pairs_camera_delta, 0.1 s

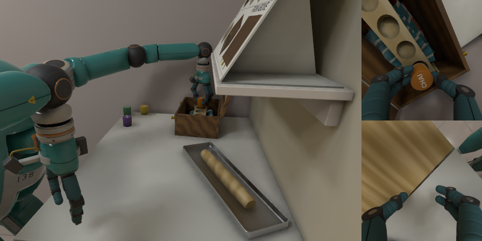R -215 164 484, -1 93 37, -64 -29 71, 56, tips 0 -37 145, 12 36 147, -12 35 146. L 97 -98 1200, -3 89 45, -69 -34 64, 33, tips 0 25 145, 12 -23 146, -12 -26 146. Base. Camera 1269, 2 -93 -37

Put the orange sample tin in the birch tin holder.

R: position x=+0 y=+0 z=+0 grip=+1 thumb thumb_x=+0 thumb_y=+0 thumb_z=+0 index index_x=+0 index_y=+1 index_z=+0 middle middle_x=+0 middle_y=+1 middle_z=+0 | L: position x=-3 y=+5 z=+3 rotation rx=-0.6 ry=+0.7 rz=-1.8 grip=-15 thumb thumb_x=+0 thumb_y=-15 thumb_z=-5 index index_x=+0 index_y=+10 index_z=-3 middle middle_x=+0 middle_y=+14 middle_z=-4 | base forward=+0 left=+0 turn_left=+0.0
